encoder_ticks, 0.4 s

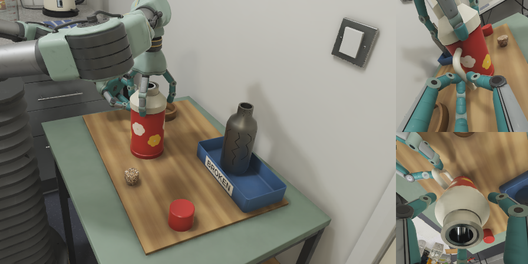R joints 114 49 -107 101 -109 108 -93, 489 -279 176, 0 0 -100, 33 -95 0, 108, tips 0 -62 146, 54 31 147, -54 31 146. L joints 66 20 -85 105 42 -25 129, 499 -178 107, 30 -91 -27, -95 -31 0, 5, tips 0 17 145, 7 -5 144, -4 -5 143. Torso joints 310. Base. Camera 83 -1006 622, 53 65 -54, 81 -57 11
3348,2602,832,3201,811,3272,987,108,0,-62,146,54,31,147,-54,31,146,2800,2273,1083,3241,2525,1762,3521,5,0,17,145,7,-5,144,-4,-5,143,310,0,0,2048

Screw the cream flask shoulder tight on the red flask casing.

3376,2596,789,3201,842,3239,450,98,0,-57,146,50,28,147,-49,28,146,2802,2273,1081,3241,2525,1763,3519,11,-2,-7,131,0,16,134,15,8,127,310,0,0,2048
